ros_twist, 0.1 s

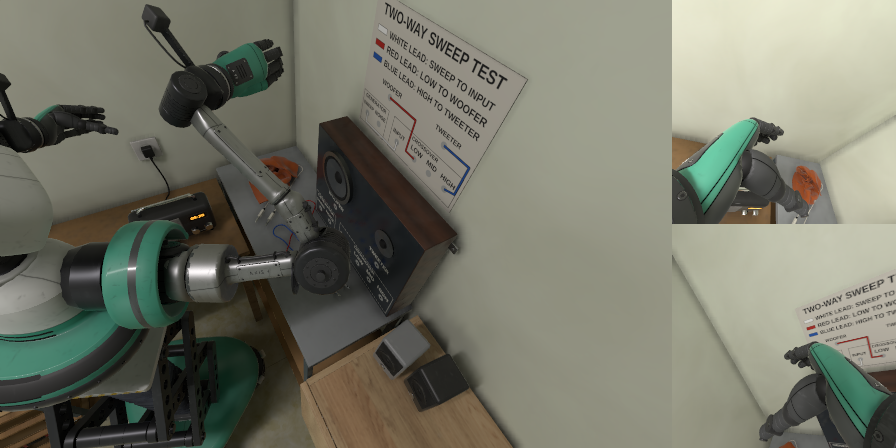R 374 -368 649, 91 13 -39, 25 -93 28, 96, tips 15 -12 123, 21 106 124, 4 106 125, -13 107 122, -28 104 102. L 412 -21 474, 47 -77 -43, -81 -57 13, 96, tips 15 12 123, 21 -106 124, 4 -106 125, -13 -107 122, -28 -104 102. Base. Camera -270 -461 948, 60 -13 -79, -10 -99 8

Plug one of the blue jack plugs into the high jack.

right_twist: {linear: {x: 0.000, y: 0.000, z: 0.000}, angular: {x: 0.00, y: 0.00, z: 0.00}}
right_gripper: {position: 0.096}
right_thumb: {thumb_x: 0.000, thumb_y: 0.000, thumb_z: 0.000}
right_index: {index_x: 0.000, index_y: 0.000, index_z: 0.000}
right_middle: {middle_x: 0.000, middle_y: 0.000, middle_z: 0.000}
right_ring: {ring_x: 0.000, ring_y: 0.000, ring_z: 0.000}
right_little: {little_x: 0.000, little_y: 0.000, little_z: 0.000}
left_twist: {linear: {x: 0.000, y: 0.000, z: 0.000}, angular: {x: 0.00, y: 0.00, z: 0.00}}
left_gripper: {position: 0.096}
left_thumb: {thumb_x: 0.000, thumb_y: 0.000, thumb_z: 0.000}
left_index: {index_x: 0.000, index_y: 0.000, index_z: 0.000}
left_middle: {middle_x: 0.000, middle_y: 0.000, middle_z: 0.000}
left_ring: {ring_x: 0.000, ring_y: 0.000, ring_z: 0.000}
left_little: {little_x: 0.000, little_y: 0.000, little_z: 0.000}
cmd_vel: {linear: {x: 0.000, y: -0.005}, angular: {z: -0.20}}
